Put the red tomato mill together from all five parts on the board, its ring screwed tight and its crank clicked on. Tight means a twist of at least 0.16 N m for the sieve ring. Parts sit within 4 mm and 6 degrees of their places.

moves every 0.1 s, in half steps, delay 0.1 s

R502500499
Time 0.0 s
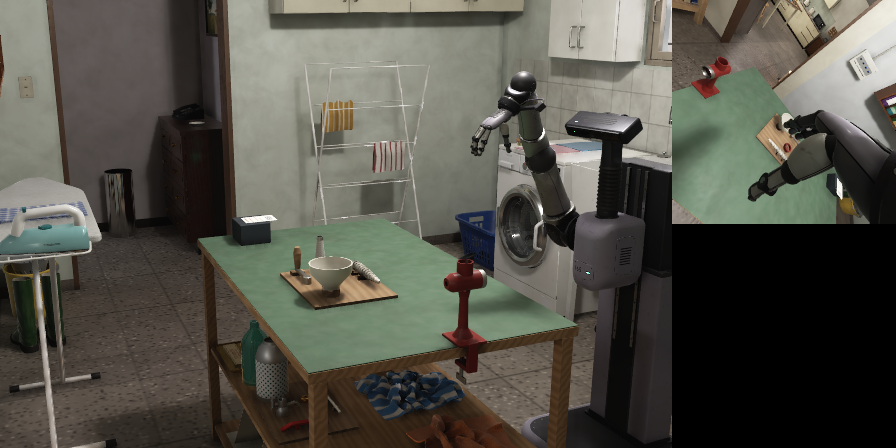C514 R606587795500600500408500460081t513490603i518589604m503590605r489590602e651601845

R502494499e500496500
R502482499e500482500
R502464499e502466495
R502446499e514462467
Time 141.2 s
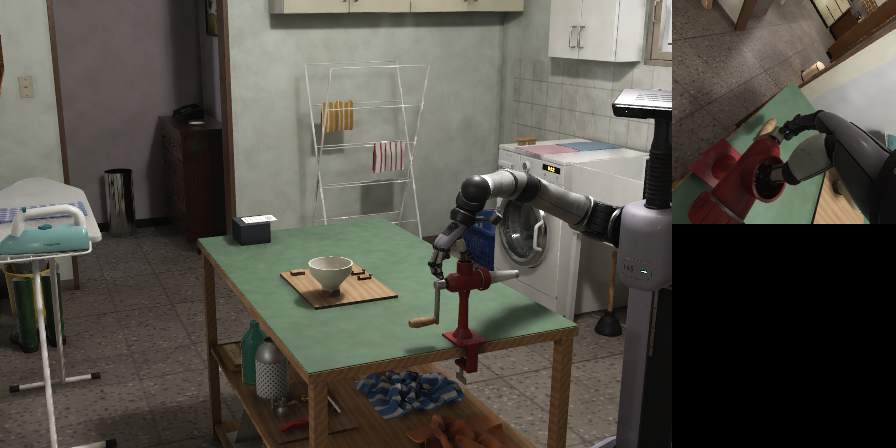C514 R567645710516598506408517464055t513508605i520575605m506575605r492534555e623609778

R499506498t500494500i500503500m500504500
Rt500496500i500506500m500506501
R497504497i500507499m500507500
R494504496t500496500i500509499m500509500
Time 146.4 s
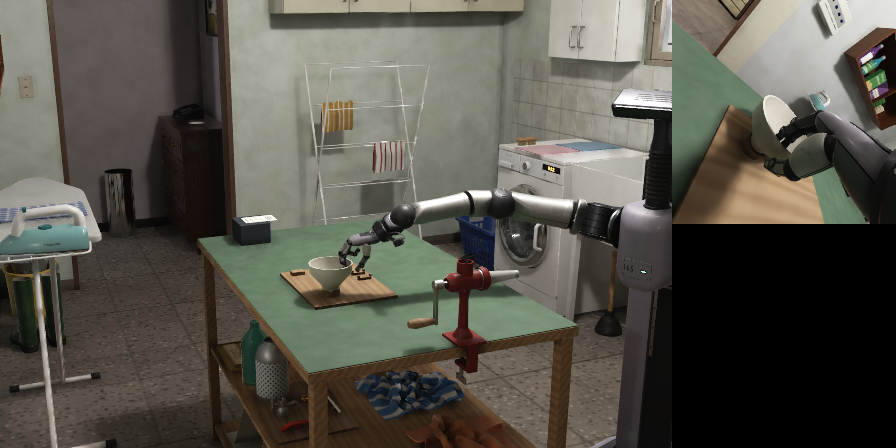C514 R508667788471596500404471500023t512521605i520557605m505557605r492534556e615628810

Rt500506500i500495500m500495500
Ri500495500m500495500
Rt500505500i500495500m500495500
Rt500505500i500495500m500495500
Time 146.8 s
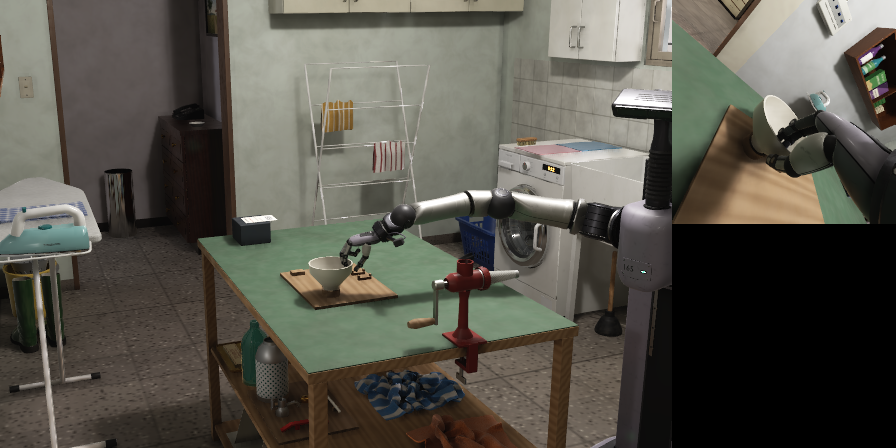C514 R508667787471596500404471500013t512527605i520553605m505552605r492534556e615628810

Rt500505500i500495500m500495500
Rt500505500i500494500m500495500
Rt500505500i500494500m500495500
Rt500505500i500494500m500495500
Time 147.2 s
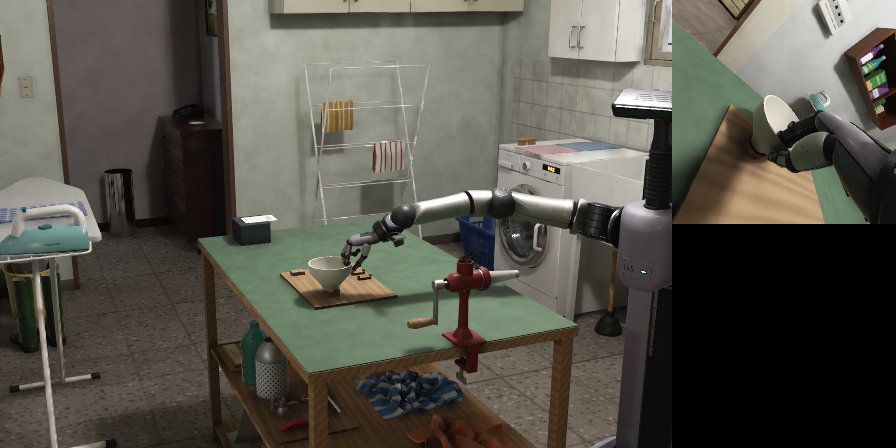C514 R508667787471596500404471500002t512532605i520546606m505547606r492534556e615628810

Rt502516493i498493496m499493495r500500499
Rt505532482i496486492m499486491r500500497
Rt507541470i495480488m498481486
Rt507538472
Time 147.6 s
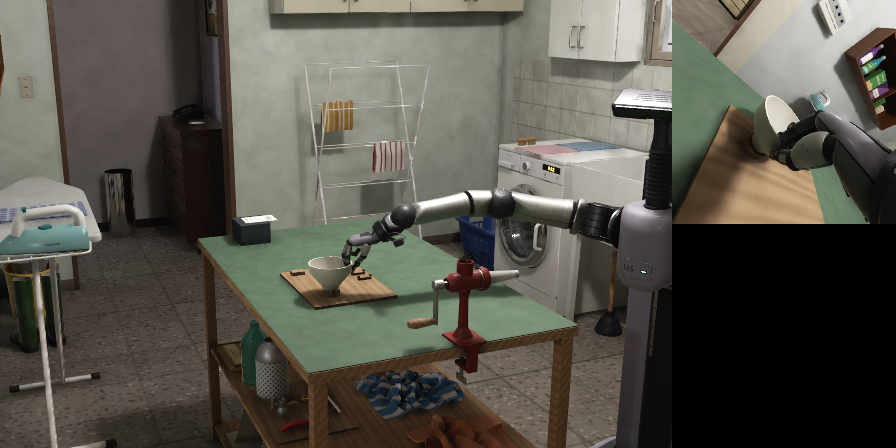C514 R508667787471596500404471500000t512536604i519545605m504545605r492534553e615628810

Rt507537473i496478487m499479486r500500498
Rr500500498
R503486501r500500498
R503468501
